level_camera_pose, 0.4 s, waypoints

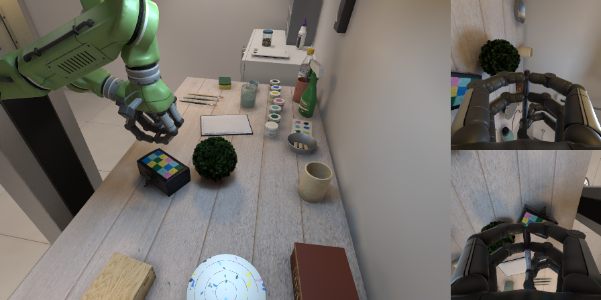R -150 332 449, 1 100 5, -98 0 22, 3, tips 18 -9 129, 18 10 129, -18 13 131, -18 -8 129. L -129 324 543, 92 36 -17, 35 -93 -6, 4, tips 18 11 129, 18 -9 130, -18 -10 130, -18 10 130. Camera 533, 1 63 78, 100 -2 0
R462583362501600505402500522003t500500500i500500500m500500500r500500500 L468581386592536483535407494004t500500500i500500500m500500500r500500500

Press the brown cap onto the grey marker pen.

R463583366501600506402500521000t500511493i500482488m500481486r500518487 L468581385592536483536407494000t500489492i500518487m500518487r500481487
